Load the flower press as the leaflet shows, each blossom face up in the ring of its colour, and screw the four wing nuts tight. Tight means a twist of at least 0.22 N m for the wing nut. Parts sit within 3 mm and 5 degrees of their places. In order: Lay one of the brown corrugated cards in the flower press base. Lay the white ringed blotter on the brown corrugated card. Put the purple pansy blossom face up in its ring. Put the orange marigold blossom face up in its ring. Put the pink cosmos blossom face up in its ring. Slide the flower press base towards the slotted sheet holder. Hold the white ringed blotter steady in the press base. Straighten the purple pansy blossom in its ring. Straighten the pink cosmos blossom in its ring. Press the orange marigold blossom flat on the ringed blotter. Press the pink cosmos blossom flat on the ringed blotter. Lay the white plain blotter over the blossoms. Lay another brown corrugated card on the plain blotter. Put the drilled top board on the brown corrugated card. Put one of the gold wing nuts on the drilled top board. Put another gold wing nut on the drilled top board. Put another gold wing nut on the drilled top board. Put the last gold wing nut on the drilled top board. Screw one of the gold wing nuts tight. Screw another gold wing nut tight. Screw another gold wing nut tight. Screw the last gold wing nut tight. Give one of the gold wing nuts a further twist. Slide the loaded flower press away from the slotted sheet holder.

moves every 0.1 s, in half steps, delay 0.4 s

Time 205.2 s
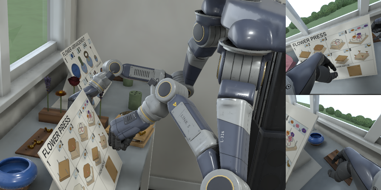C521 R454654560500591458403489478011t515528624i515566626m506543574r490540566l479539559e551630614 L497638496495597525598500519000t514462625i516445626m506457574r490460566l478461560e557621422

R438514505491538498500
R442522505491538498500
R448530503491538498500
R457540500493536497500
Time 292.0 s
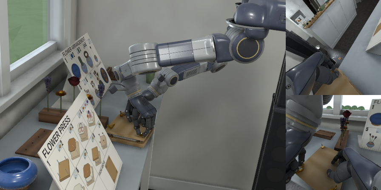C521 R507668604492582443401498511010t520527623i517562623m507544573r490541565l479539558e596620682 L514666575499600499419500558000t521461623i516437625m507457574r490459566l479461560e510581531

L495498512t476538496
L494492514t480537496
L496482513t483529495
L500472500500500500500t506491501
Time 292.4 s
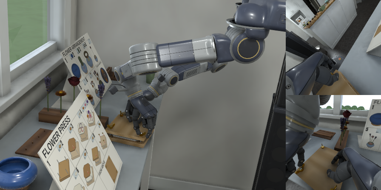C521 R507668604492582444401498511010t519528623i517563623m507544573r490541565l479539558e596620682 L515666573500600498418501558011t517468623i515428625m507457574r490459566l479461560e510581530

L500466496504494503500t514478504e496474484
L498468496505486506500t514478503
L497476499507478510500t509488501
L496486502511472512500t505495500
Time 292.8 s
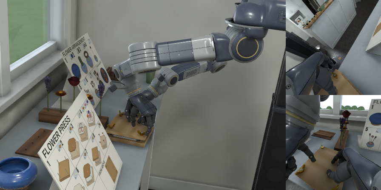C521 R507668605492582443401498511012t520526623i517564623m507544573r490541565l479539558e596620682 L514664575500600500419500558048t497504620i515427625m507457574r490459566l479461560e510580529

L497492499514468513500t503498500
L497494499514466513500
L497496499514466513500e513492451
L497496499514468513500
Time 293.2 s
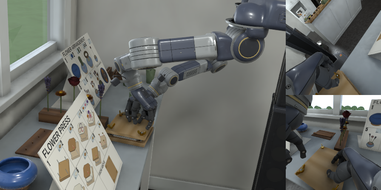C521 R507668605492582443401498511012t519527623i517564623m507544573r490541565l479539558e597620682 L514658575493600504412492548024t512481624i515427625m507457574r490459566l479461560e510575523

L497496499515468512500
L498496501517466511500
L498498501516466510500
L496496502516468510500
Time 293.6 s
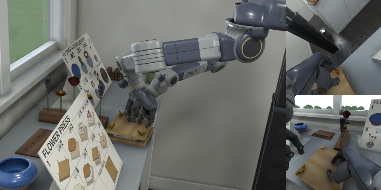C521 R507668605492582443401498511012t519526623i517564623m507544573r490541565l479539558e596620682 L513656575481598511405479523023t515480624i515427625m507457574r490459566l479461560e512574512

L496496502516468510500e523502458
L496498502516466510500
L496498502518466509500
L495498503520468508500
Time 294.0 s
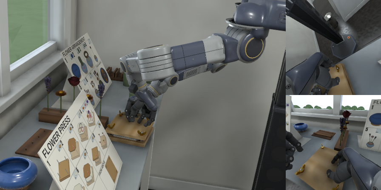C521 R507668605492582443401498511013t519526623i517564623m507544573r490541565l479539558e596620682 L512656576470594516405470496023t515480624i515427625m507457574r490459566l479461560e517575501

L495498503519468506500
L495500503519468506500e532514465
L496500505521468505500
L494498505521468505500
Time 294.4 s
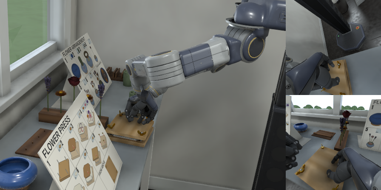C521 R507668605492582443401498511013t519526623i517564624m507544573r490541565l479539558e596620682 L510655576459589518412466468023t515480624i515427625m507457574r490459566l479461560e522576492

L494498505522468502500
L493500504522468502500
L491500505521468501500e536526479
L492500506522470500500
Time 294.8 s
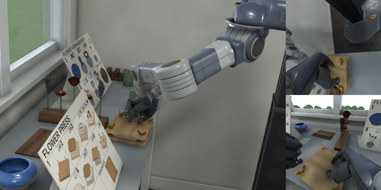C521 R507668605492582443401498511013t519526623i517564624m507544573r490541565l479539558e596620682 L509654577450584520424469443023t515480624i515427625m507457574r490459566l479461560e530580484

L492500506521470498500
L489500506522468495500
L488500506522470495500
L488500506521470493500
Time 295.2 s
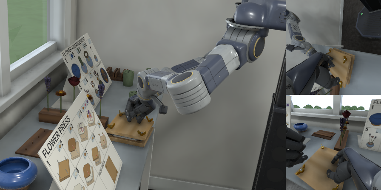C521 R507668605492582443401498511013t519526623i517565624m507544573r490541565l479539558e596620682 L507654578444581520441479422023t515480624i515427625m507457574r490459566l479461560e538586479

L488500506521470489500
L486502507519470485500
L484502508518472482500
L484500508516474478500
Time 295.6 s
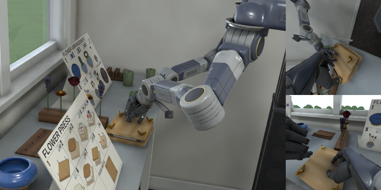C521 R507668605492582443401498511013t519526623i517565624m507544573r490541565l479539558e596620682 L504654580442579521460495408023t515480624i515427625m507457574r490459566l479461560e548595476

L483500507512474476500
L482502505509476473500
L482502505505478470500
L480502506502480470500
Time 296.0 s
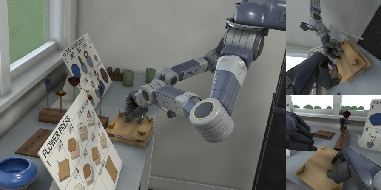C521 R507668605492582443401498511013t519526623i517565624m507544573r490541565l479539558e596620682 L501654582448583520482512402023t515480624i515427625m507457574r490459566l479461560e555604478

L479502504497482468500
L480504501491484466500
L481504499490486467500
L482506496488488468500
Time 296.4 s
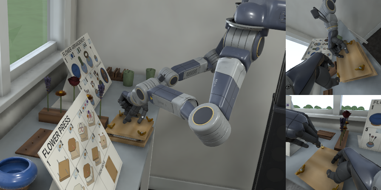C521 R507668605492582443401498511013t519526623i517565624m507544573r490541565l479539558e596620682 L498655583463591517503520402023t515480624i515427625m507457574r490459566l479461560e556609482

L481510490485492472500
L480514483487494480500
L479518482493496486500
L484518486
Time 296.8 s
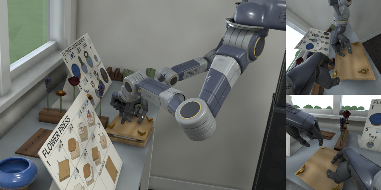C521 R507668605492582443401498511013t519526623i517565624m507544573r490541565l479539558e596620682 L495656582486599508519511402023t515480624i515427625m507457574r490459566l479461560e547608487

L491514491
L497508495
L499502498498500501500
L500500500
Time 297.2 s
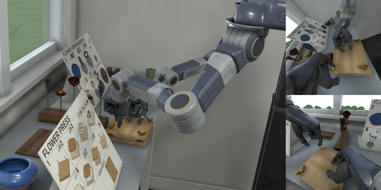C521 R507668605492582443401498511013t519526623i517565624m507544573r490541565l479539558e596620682 L491659579500600500524500403023t515480624i515427625m507457574r490459566l479461560e539605490

hold
hold
hold
hold
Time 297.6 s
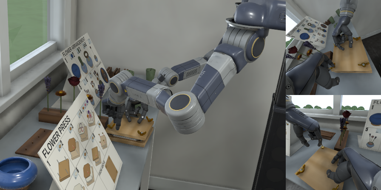C521 R507668605492582443401498511013t519526623i517565624m507544573r490541565l479539558e596620682 L490661578500600500523500403023t515480624i515427625m507457574r490459566l479461560e539605490

L499512498
L496522497
L490524494
L482520491e496500505
L475512495500498500500e489496506
L474504502500494500500e487496509
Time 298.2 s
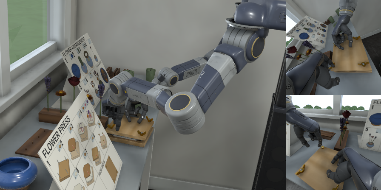C521 R507668605492582443401498511013t519526623i517565624m507544573r490541565l479539558e596620682 L490662578500600500523500403023t515480624i515427625m507457574r490459566l479461560e540606490

L477500512500494500500
L481500519501492502500
L486500525501492502500i499495501
L497500529501492502500i498492501
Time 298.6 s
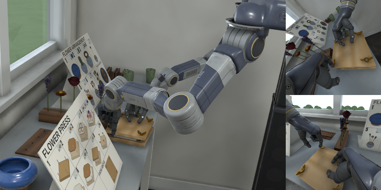C521 R507668605492582443401498511013t520526623i517565624m507544573r490541565l479539558e596620682 L486666577500600500524500403022t515480624i515428625m507457574r490459566l479461560e539606492

L509502527500492500500i498489501
L524502521500492500500i498487502
L533502512500494500500i499490501
L536500499500494500500
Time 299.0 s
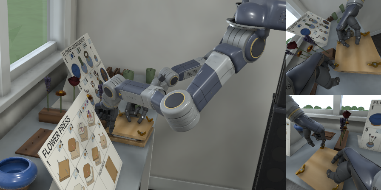C521 R507668605492582443401498511013t519526623i517565624m507544573r490541565l479539558e596620682 L483665580500600500529500404019t515479624i516435624m507457574r490459566l479461560e536606495

L534500487500494500500
L525500478499494498500i501503500e522500477
L513500473499494498500i502506500e518496479
L503500471500494500500i502508500e518498482
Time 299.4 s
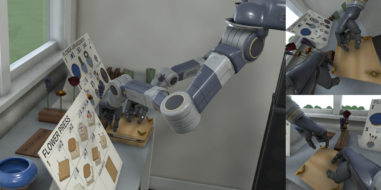C521 R507668605492582443401498511014t520525623i517565624m507544573r490541565l479539558e596620682 L488666584500600500534501406026t515479624i513420626m507457574r490459566l479461560e537608495

L492502475500494500500i501510499
L481502481500494500500i501511499
L469500489500494500500i500510499
L466500500498492501500i500507499
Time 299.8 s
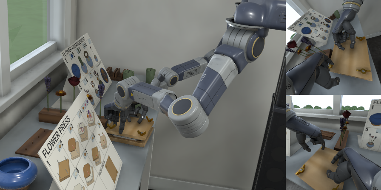C521 R507668605492582443401498511014t520525623i517565624m507544573r490541565l479539558e596620682 L492666579500600500539500408028t515480624i514418626m507457574r490459566l479461560e542608490

L467500510498492501500
L474500520500492500500i499499500
L484500526500492500500i498496501
L495502530500494500500i498493502
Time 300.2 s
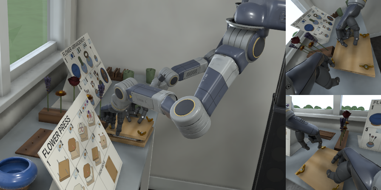C521 R507668605492582443401498511014t520526623i517565624m507544573r490541565l479539558e596620682 L488666576500600501542500409022t515480624i516430625m507457574r490459566l479461560e543608489

L509502529501494502500i498490502
L520502526501492502500i498488502
L533502519500494500500i499486502
L539504509499494498500i499488501e515510494
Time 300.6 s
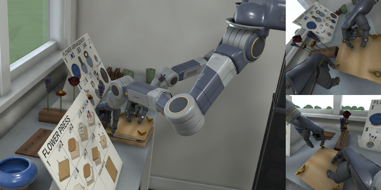C521 R507668605492582443401498511014t519526623i517565624m507544573r490541565l479539558e596620682 L484666580500600500547500412018t515479624i516436624m507457574r490459566l479461560e539608493

L538506500501494497500i500490501
L532504488499496498500
L519500476499496498500i502503500
L508500473500494500500i502506500
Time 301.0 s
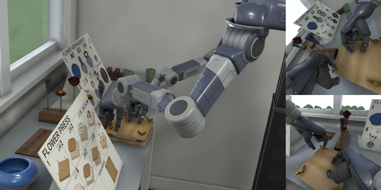C521 R507668605492582443401498511014t519525623i517565624m507544573r490541565l479539558e596620682 L488665583499600500552501415023t515479624i514428625m507457574r490459566l479461560e541611494

L496500475500494500500i501509499
L484500477500494500500i501510499
L472500485500492500500i500511499
L466500495500492500500i500508499
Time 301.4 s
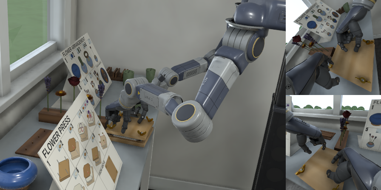C521 R507668605492582443401498511014t520525623i517565624m507544573r490541565l479539558e596620682 L493666581500600500556500417028t515480624i514416626m507457574r490459566l479461560e546612492

L467500506498492501500
L469502514498492501500
L478502523500492500500i498497501
L490502528500492500500i497493501
